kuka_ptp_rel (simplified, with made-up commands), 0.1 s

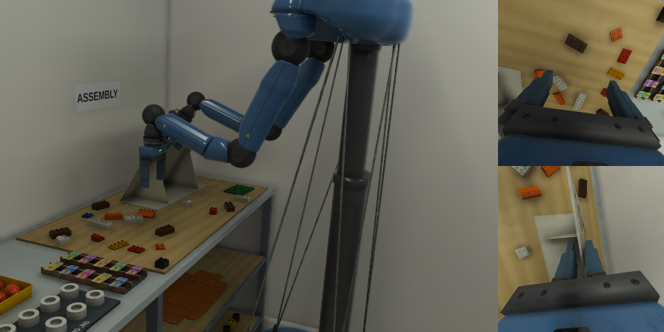R joints -10 22 91 11 -80 99, 657 -68 253, 49 28 -83, 87 -4 50, 19. L joints 5 16 98 0 -114 -5, 518 257 205, 0 0 -100, 0 100 0, 94. Torso joints 831. Base. Camera -311 1696 690, 31 -92 -25, -94 -33 6

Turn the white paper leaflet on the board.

R: PTP_REL {A1 0.00, A2 0.02, A3 -0.05, A4 0.00, A5 0.02, A6 -0.01}
R: GRIP(0.2)
L: PTP_REL {A1 0.00, A2 0.02, A3 -0.05, A4 0.00, A5 0.02, A6 0.00}
